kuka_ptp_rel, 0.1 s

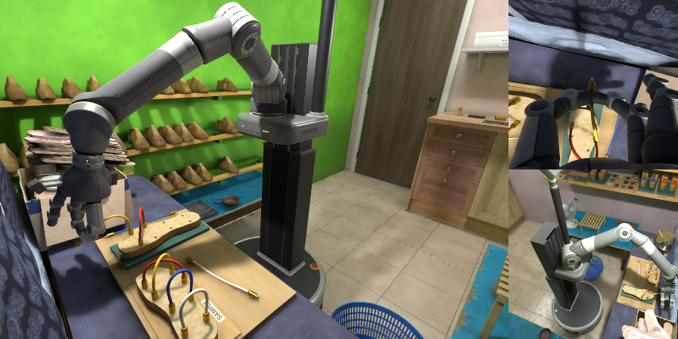R joints -32 62 -39 76 27 50 55, 775 80 125, 22 -8 -97, 12 -99 11, 0, tips 0 -13 160, 30 94 176, 0 6 162, -30 97 176. Torso joints 798. Base. Camera 861 732 498, -66 -66 -36, -71 70 3

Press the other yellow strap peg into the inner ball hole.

PTP_REL {A1 1.01, A2 -2.77, A3 2.48, A4 2.38, A5 -0.74, A6 -1.61, A7 -6.53}
SET_ring({ring_x 0.0, ring_y -1.6, ring_z 1.0})
